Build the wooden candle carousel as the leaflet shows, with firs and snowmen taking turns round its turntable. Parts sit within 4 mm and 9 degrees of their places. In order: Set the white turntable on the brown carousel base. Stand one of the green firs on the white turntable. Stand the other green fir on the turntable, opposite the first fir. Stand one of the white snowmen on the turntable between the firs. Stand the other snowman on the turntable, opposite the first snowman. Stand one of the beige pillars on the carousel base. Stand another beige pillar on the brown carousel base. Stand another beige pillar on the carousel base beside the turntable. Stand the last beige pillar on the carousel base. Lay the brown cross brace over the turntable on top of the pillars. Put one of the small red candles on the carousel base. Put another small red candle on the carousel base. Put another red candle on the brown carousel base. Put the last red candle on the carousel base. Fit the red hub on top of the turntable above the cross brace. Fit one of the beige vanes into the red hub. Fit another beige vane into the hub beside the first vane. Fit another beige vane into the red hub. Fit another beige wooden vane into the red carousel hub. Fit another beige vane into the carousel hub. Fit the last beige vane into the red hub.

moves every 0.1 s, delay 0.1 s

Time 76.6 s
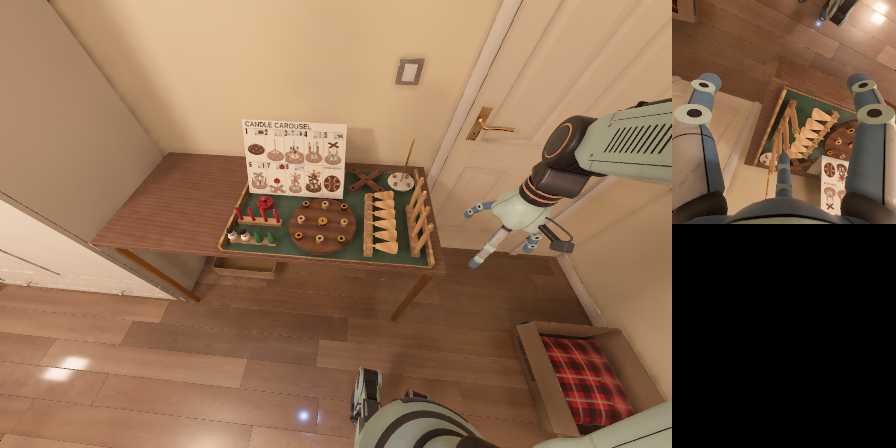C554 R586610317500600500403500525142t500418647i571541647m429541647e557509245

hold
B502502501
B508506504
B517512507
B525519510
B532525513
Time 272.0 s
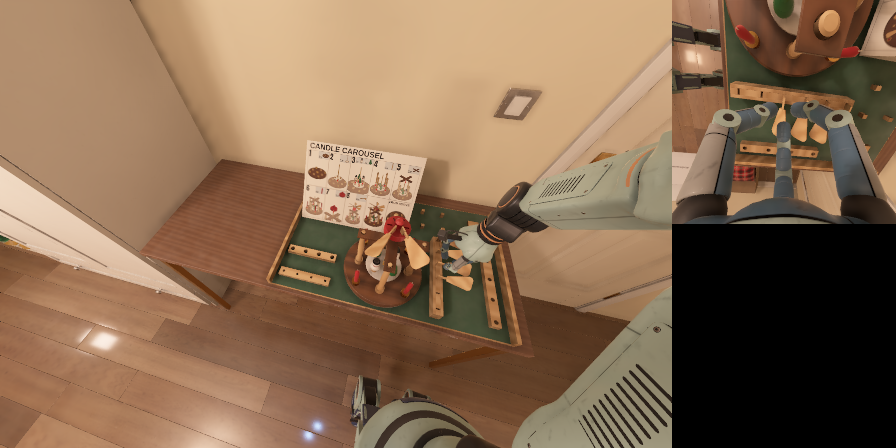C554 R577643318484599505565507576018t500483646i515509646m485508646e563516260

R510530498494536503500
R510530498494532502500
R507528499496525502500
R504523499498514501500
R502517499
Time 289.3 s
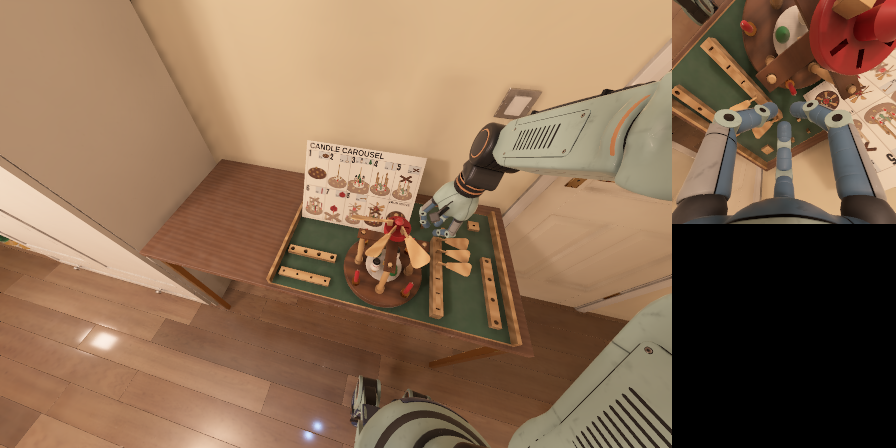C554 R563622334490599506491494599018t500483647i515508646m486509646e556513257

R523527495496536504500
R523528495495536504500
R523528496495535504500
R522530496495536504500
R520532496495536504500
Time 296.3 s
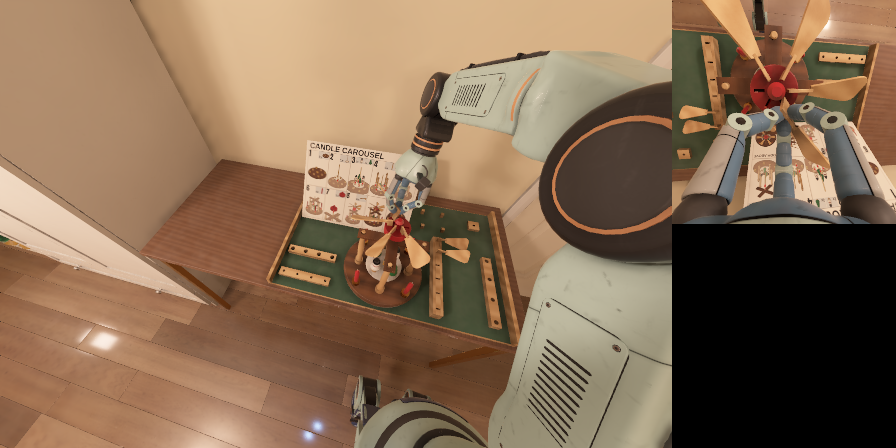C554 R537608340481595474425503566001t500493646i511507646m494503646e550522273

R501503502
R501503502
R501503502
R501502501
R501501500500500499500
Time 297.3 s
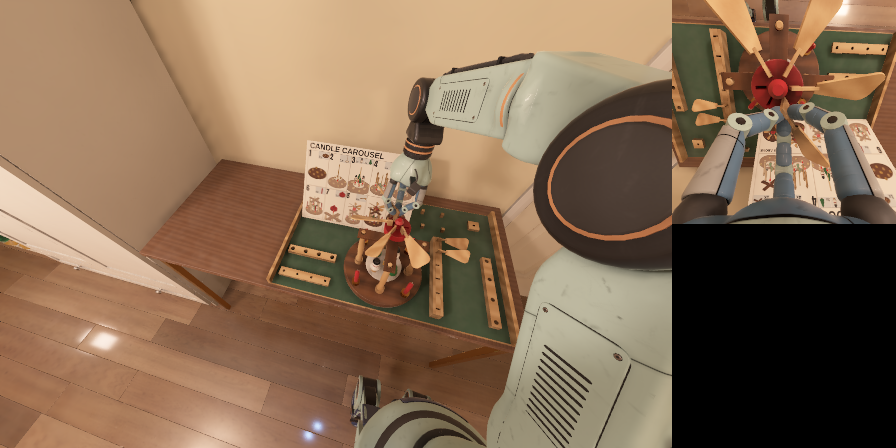C554 R536610340497598480427512567001t500493646i511507646m494503646e546521271

R496500499503501491500
R498500499502501494500
R499500499501500497500
hold
hold
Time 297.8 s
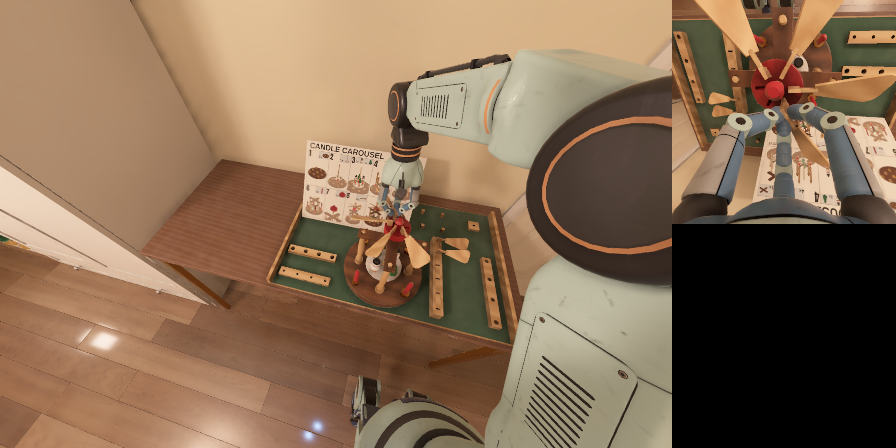C554 R535610340506598482429517568001t500493646i511507646m494503646e544520270

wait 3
R500502500501502500500
R501504499503504500500
R502504499504504500500
R502504499505504499500
R501505499504504499500
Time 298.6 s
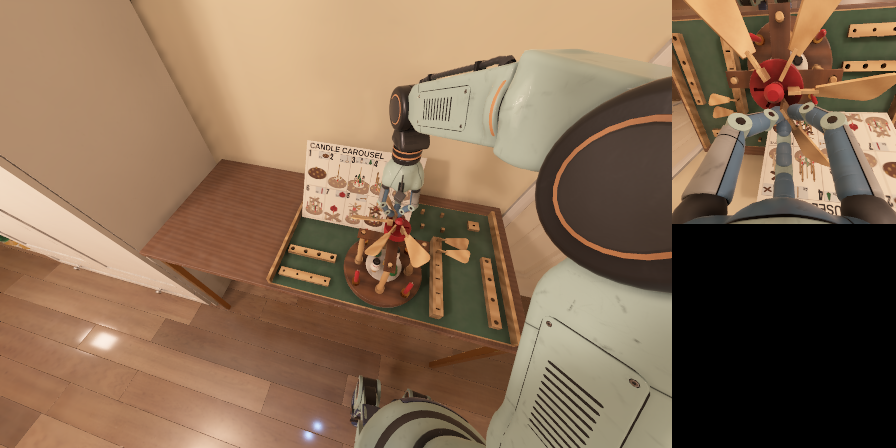C554 R536611340506599486432514572001t500493646i511507646m494503646e545519268

R500504499504504500500t500506497
Rt500502498i495496497m504498497
Rt500494500i500499499m496502499
R500500501500499500500t500490500i504502500m491505500
R499500501500498500500t500490501i505502500m491506501
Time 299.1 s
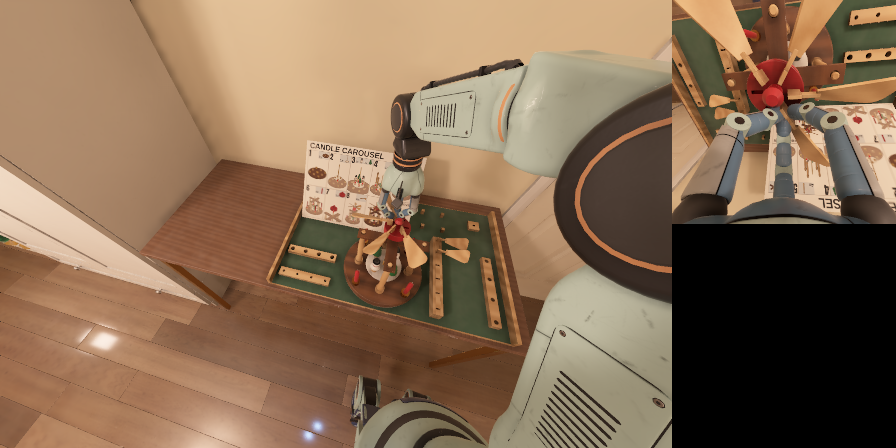C554 R536613339506599491436511576003t500492646i511507646m493503645e545518266

R499501501500497500500t500493501i505502501
R499501502500497500500i502501500
R499500502500498500500t500499500
R499500501500498500500
Rt500501500
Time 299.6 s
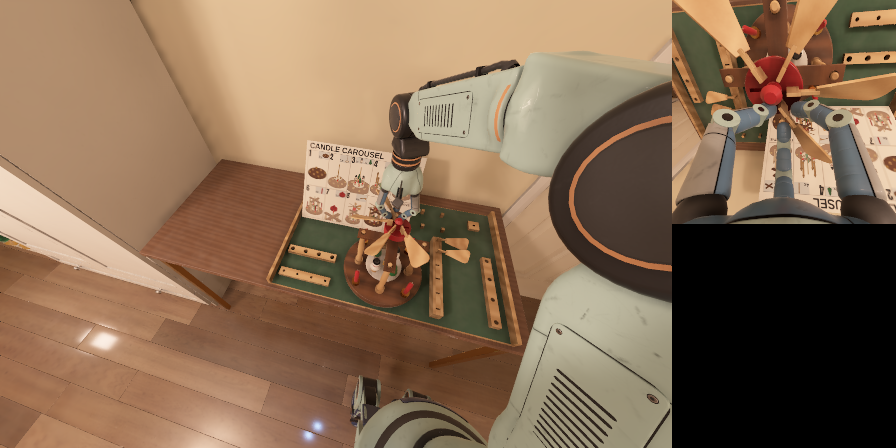C554 R536613340506599491433511573020t500482647i515509646m484509646e545518266

hold
Ri500500501
hold
R500499500
R500493499
R500486499500501500500m501500500
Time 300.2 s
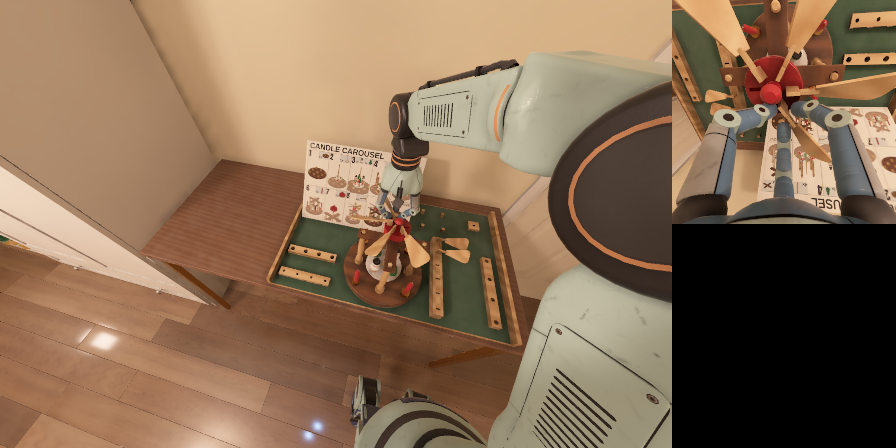C554 R536612340506599491432511572020t500483647i515509647m484509646e545518266

R504480500501508500500
R510478501502515501500
R521489501503524503500
R530505501504532504500
R534519501503534503500
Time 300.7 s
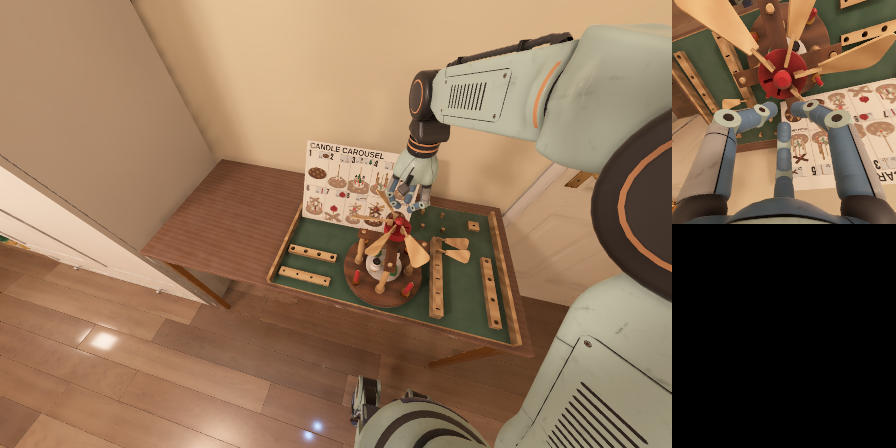C554 R544606340500600494461505592019t500483647i515509647m485509646e549515262

R535528501502534503500
R534532501501534503500
R533533501501533503500
R533534501500533503500
R532533501500533504500
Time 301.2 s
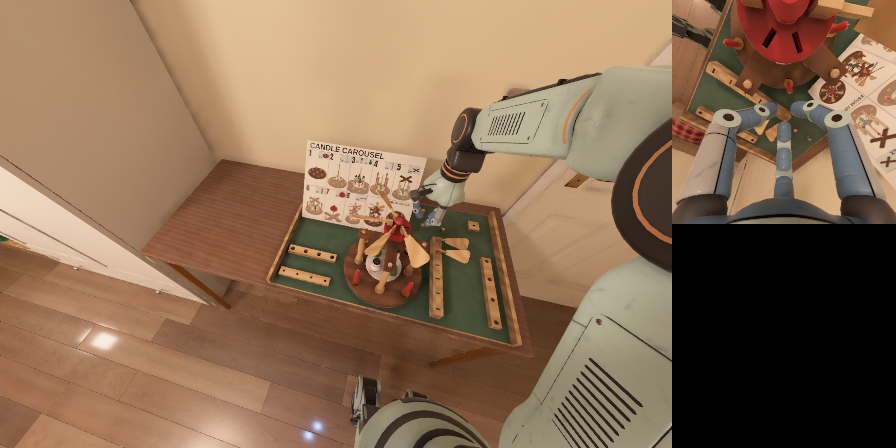C554 R562623341492600498524503597019t500483647i515509647m485509646e556519267

R531535500500534504500
R531536500499533504500
R530536500498533504500
R529536501498533504500
R528537501497532503500
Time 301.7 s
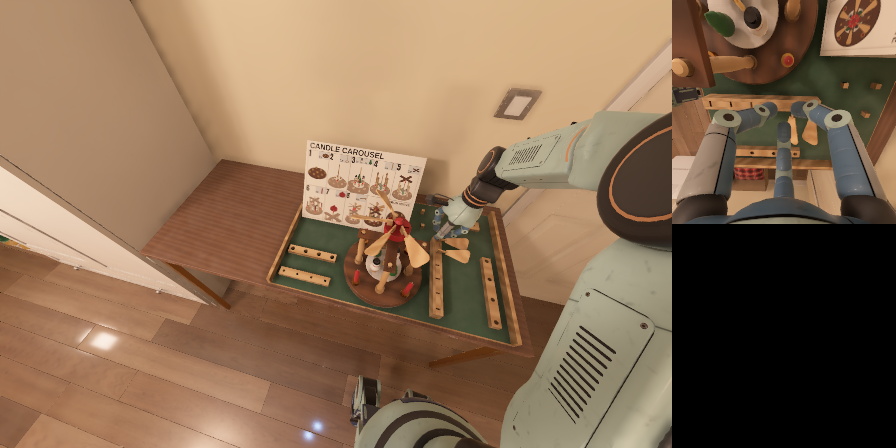C554 R577641341485599503573510568019t500483647i515509647m485509646e564525273

R526536500496531503500
R521533500497525502500
R516530500498519501500
R508523500499510500500
R502516500
